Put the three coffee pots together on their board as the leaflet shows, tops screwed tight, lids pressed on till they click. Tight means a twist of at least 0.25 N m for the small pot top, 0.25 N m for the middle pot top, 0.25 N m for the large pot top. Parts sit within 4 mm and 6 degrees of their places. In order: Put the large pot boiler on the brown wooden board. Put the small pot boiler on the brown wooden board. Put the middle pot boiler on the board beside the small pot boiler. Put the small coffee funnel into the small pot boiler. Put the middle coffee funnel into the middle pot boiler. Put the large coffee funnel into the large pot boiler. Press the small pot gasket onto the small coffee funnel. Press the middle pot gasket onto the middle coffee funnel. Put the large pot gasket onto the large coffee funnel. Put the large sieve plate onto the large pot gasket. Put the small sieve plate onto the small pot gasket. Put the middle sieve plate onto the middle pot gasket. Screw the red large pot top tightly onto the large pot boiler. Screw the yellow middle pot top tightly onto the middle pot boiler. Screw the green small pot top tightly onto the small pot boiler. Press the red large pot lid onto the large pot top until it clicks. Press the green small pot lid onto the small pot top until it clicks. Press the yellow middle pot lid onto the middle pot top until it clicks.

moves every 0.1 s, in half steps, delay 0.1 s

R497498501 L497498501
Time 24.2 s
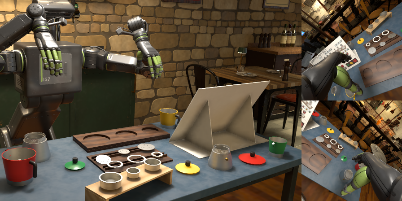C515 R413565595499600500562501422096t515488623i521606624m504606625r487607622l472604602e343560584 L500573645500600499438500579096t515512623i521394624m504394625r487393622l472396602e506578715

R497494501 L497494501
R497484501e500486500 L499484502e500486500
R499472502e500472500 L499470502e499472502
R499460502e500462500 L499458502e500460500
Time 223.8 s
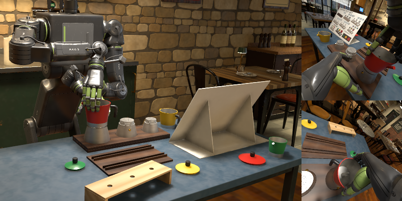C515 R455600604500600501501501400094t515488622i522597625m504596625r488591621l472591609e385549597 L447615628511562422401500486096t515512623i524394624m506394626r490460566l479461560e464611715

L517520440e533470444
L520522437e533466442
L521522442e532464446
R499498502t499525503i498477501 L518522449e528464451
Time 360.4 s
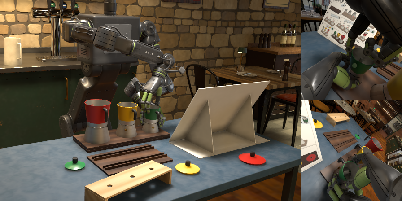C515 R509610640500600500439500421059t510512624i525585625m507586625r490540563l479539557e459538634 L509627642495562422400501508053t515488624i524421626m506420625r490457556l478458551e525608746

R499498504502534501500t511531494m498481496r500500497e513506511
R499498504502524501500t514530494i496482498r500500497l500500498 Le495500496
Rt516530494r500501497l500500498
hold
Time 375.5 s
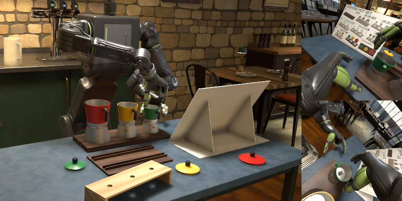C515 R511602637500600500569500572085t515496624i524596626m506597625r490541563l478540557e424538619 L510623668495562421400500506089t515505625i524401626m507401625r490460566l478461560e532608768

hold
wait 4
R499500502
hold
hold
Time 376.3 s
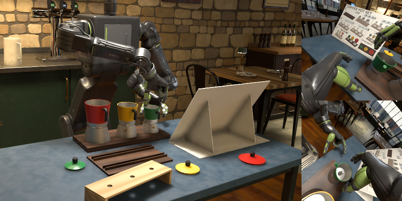C515 R511602637500600500569500572085t515497624i524596625m506597625r490540566l479539559e424538619 L510624668495562421400500506089t515505625i524401626m507401625r490460566l478461560e532608768

hold
R494488500500504500500 L510490506507506498500
R485478494500508500500 L526480510516516498500t500496500i500505500m500506500
R476458484500518500500 L549466517527530496500t500490500i500511500m500512500e581446512
R466442476500528500500 L570452523538544491500t500490500i500511500m500512500e609416517
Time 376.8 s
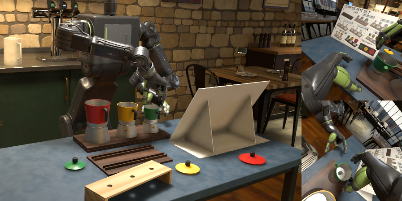C515 R509600637500600500571500570085t515497624i524596625m506597625r490540566l479539559e421537619 L513622669492566425401500511087t515505625i524402626m507402625r490460566l478461560e536606768

R458428471500536500500 L583438528546554486500t500491500i500510500m500512500e619388519
R449424467500540500500 L590430533551560479500t500491500i500511500m500512500e610372520
R443428460500542500500 L592426534551564473500t500491500i500511500m500512500e591368521
R434444455500544500500 L591428536549564468500t500492500i500510500m500505500e567378520
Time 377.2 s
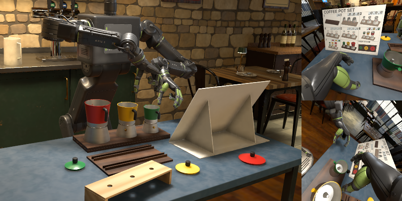C515 R501586630500600500586500550085t515497624i524596625m506597625r490540566l479539559e407528619 L530611676478588457412501548061t515493625i523416626m506418626r490460566l478461560e560583772

R426464447500544500500 L582434532542560465500t500492500i500505500m500504500e545400518
R419482443500542500500 L568444529533552466500t500499499i500503499m500503499
R422492446500538500500 L550460522521538474500t501489498i500507499m500509498r500500498l501500498
R431496451500534500500 L531476514513524484500t500498500i500501500m500501500r500500501l501500500
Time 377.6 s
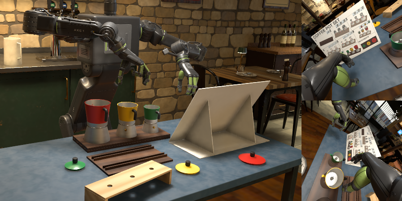C515 R485577619501600500598500519085t515497624i524596625m506597625r490540566l479539559e388525623 L549598684492600494441501581043t515484625i523426626m506425625r490460566l478461560e571561777

R451498466499524502500 L514490508506512491500t501488498i500505499m500504499r500500499l500500499
R469498479499514502500 Lt500502500i500496500m500496501r500500501l500500501
R488498493500506500500 L501500503t500502500
R496498499500502500500
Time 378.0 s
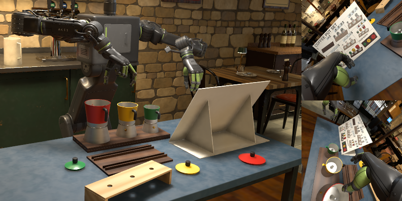C515 R474577610500600500600500500085t515497624i524596625m506597625r490540566l479539559e377527626 L553595686500600500451500587031t516475623i523430625m506429624r490460565l479461559e571558778

hold
hold
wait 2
B500501499
B499503496
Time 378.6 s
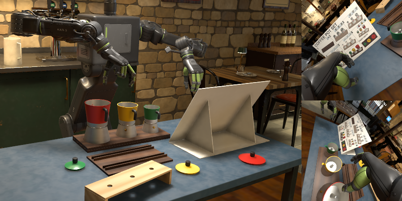C515 R474577610500600500600500499085t515497624i524596625m506597625r490540566l479539559e377527627 L554595686500600500451500587039t515480624i524426625m507426625r490460566l479461560e571558778

B497508492
B496512488
B495517483
B493521479
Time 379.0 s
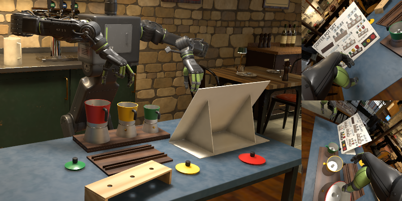C515 R472577612500600500600500496085t515497624i524596625m506597625r490540566l479539559e375527634 L554595686500600500453500588039t515480624i524426625m507426625r490460566l479461560e576558778

B492525474
B491529470
B490533466
B489537463
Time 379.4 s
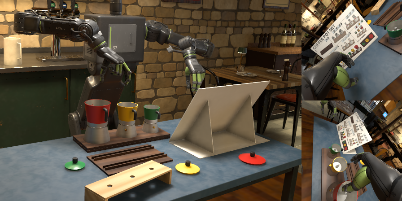C515 R468577621500600500599500488085t515497624i524596625m506597625r490540566l479539559e374527651 L556595688500600500461500592039t515480624i524426625m507426625r490460566l479461560e586558777

B488541458
B487544455
B487547451
B486551448
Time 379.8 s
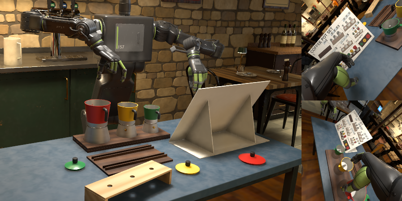C515 R463577635500600500597500475085t515497624i524596625m506597625r490540566l479539559e374527678 L559595689500600500473500596039t515480624i524426625m507426625r490460566l479461560e601558774

B485554445
B484557442
B484559439
B483562437
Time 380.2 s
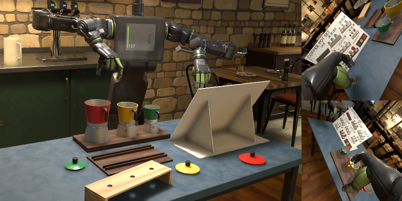C515 R460577651500600500592500461085t515497624i524596625m506597625r490540566l479539559e377527703 L563595691500600500488500599039t515480624i524426625m507426625r490460566l479461560e615558769

B482564435
B482566433
B482567432
B482569430
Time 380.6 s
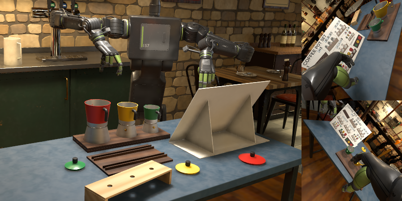C515 R460577676500600500581500442085t515497624i524596625m506597625r490540566l479539559e393527750 L569595692500600500510500599039t515480624i524426625m507426625r490460566l479461560e640558755

B482570429
B482571428
B481572427
B481572427
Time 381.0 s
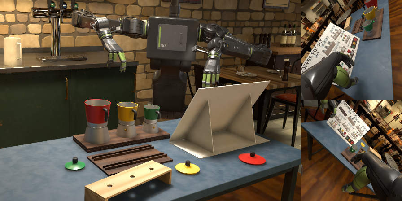C515 R465577697500600500569500427085t515497624i524596625m506597625r490540566l479539559e410527778 L575595692500600500529500596039t515480624i524426625m507426625r490460566l479461560e654558742

B481572427
B482571427
B482571427
B481570429
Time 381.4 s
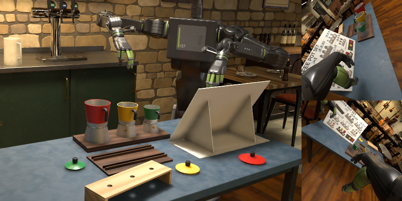C515 R475577720500600500551500414085t515497624i524596625m506597625r490540566l479539559e440527811 L581595690500600500549500587039t515480624i524426625m507426625r490460566l479461560e669558722

B481569430
B482568431
B483566433
B483564435
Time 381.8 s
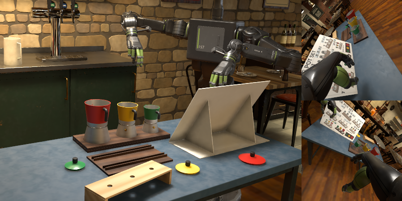C515 R491577741500600500529500404085t515497624i524596625m506597625r490540566l479539559e483527841 L587595687500600500569500573039t515480624i524426625m507426625r490460566l479461560e681558694

B483562437
B484560439
B484557441
B485554444
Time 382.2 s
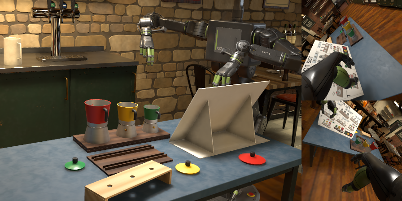C515 R506577753500600500512500401085t515497624i524596625m506597625r490540566l479539559e510527851 L591595683500600500580500560039t515480624i524426625m507426625r490460566l479461560e685558678

B485551448
B486548451
B487545454
B488542458
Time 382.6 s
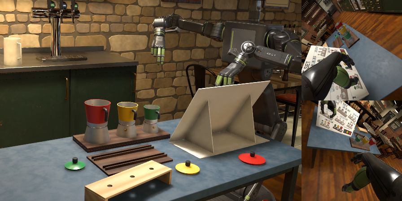C515 R521577763500600500496500400085t515497624i524596625m506597625r490540566l479539559e541527859 L594595680500600500589500546039t515480624i524426625m507426625r490460566l479461560e685558659

B489538462
B490533465
B491529469
B492526474
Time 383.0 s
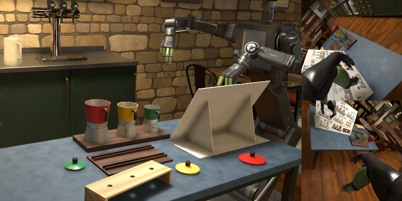C515 R535577768500600500483500401085t515497624i524596625m506597625r490540566l479539559e569527861 L596595677500600500594500534039t515480624i524426625m507426625r490460566l479461560e684558643

B494522478
B495517482
B496513486
B497509491
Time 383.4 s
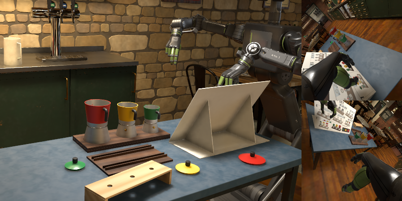C515 R541577770500600500477500403085t515497624i524596625m506597625r490540566l479539559e578527861 L597595675500600500596500529039t515480624i524426625m507426625r490460566l479461560e682558637

B498504496
hold
hold
hold
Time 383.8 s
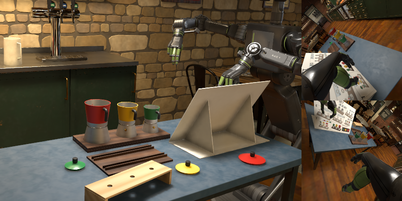C515 R543577771500600500475500403085t515497624i524596625m506597625r490540566l479539559e582527861 L597595675500600500596500527039t515480624i524426625m507426625r490460566l479461560e682558636

hold
hold
L504486491
L505472483
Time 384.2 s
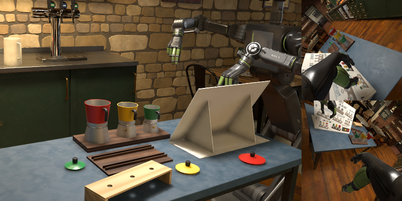C515 R542577771500600500475500403085t515497624i524596625m506597625r490540566l479539559e582527861 L597595675500600500596500527039t515480624i524426625m507426625r490460566l479461560e682558636

L506448468
L508426454
L508408441
L509398433
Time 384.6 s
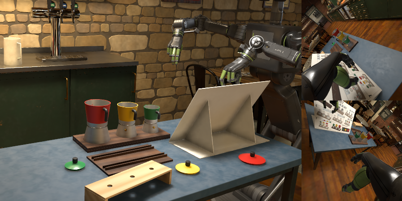C515 R542577771500600500475500403085t515497624i524596625m506597625r490540566l479539559e582527861 L597584668500600500596500527039t515480624i524426625m507426625r490460566l479461560e685553634

L511392429
L511390429
L511392429
L509398428
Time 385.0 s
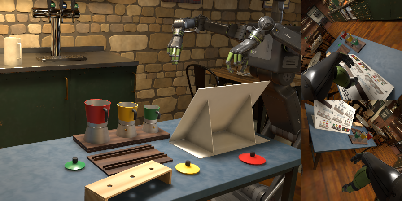C515 R542577771500600500475500403085t515497624i524596625m506597625r490540566l479539559e582527861 L599559651499600500596501527039t515480624i524426625m507426625r490460566l479461560e688543633

L510412420
L511432412500500500500e494472498
L514468404
L515504403
